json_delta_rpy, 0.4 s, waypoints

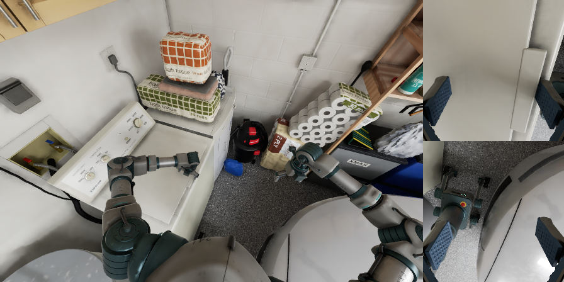R 483 -202 1130, 0 1 -100, 32 -95 -1, 96. L 437 318 918, 2 27 -96, -1 -96 -27, 96. Base. Head 20 52. Camera 62 13 1843, 57 22 -79, 34 -94 -1

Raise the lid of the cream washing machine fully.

{"right": {"position": {"x": -2.4, "y": 2.8, "z": 1.7}, "rotation": {"roll": -0.2, "pitch": -0.1, "yaw": 0.0}}, "left": {"position": {"x": 0.1, "y": 8.7, "z": 31.6}, "rotation": {"roll": 8.6, "pitch": -0.4, "yaw": 0.3}}, "base": {"forward": 0.4, "left": 0.5, "turn_left": 0.0}}
